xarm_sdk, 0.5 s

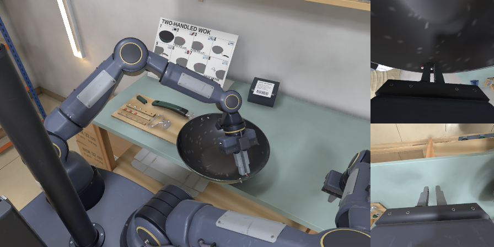R 405 -534 101, 31 0 -95, 0 100 0, 18. L 380 -271 88, -33 -49 -80, 81 -58 2, 8. Base. Camera -153 -374 746, 63 38 -67, 52 -85 0
right.set_servo_cartesian([404.6, -533.9, 100.8, 179.9, 18.1, 180.0])
right.set_gripper_position(136)
left.set_servo_cartesian([379.6, -270.6, 87.8, 178.4, 36.6, 53.3])
left.set_gripper_position(62)
base.move(0.0, 0.0, 0.0)

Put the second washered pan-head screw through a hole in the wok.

right.set_servo_cartesian([404.5, -534.1, 101.1, 179.9, 18.1, 180.0])
left.set_servo_cartesian([379.3, -272.3, 86.8, 178.3, 36.6, 53.2])
left.set_gripper_position(45)
base.move(0.0, 0.1, 0.0)
